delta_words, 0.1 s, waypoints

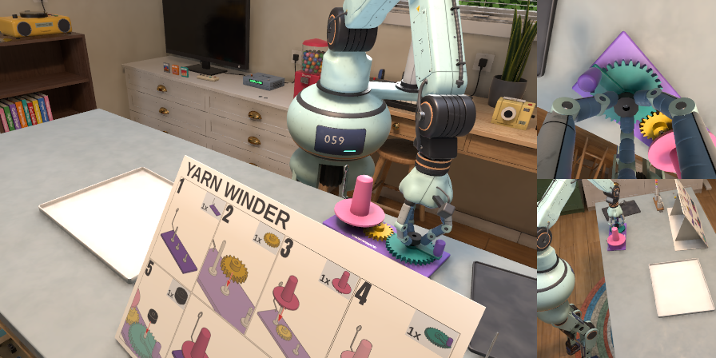R 313 466 652, 0 100 -1, -87 1 49, 23, tips 0 -20 145, 17 9 145, -16 10 145. Base. Camera 515, 2 47 88, 100 -4 0

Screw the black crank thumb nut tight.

R up 1 cw 26 close 14t500518491i474486484m524485484 B500500500
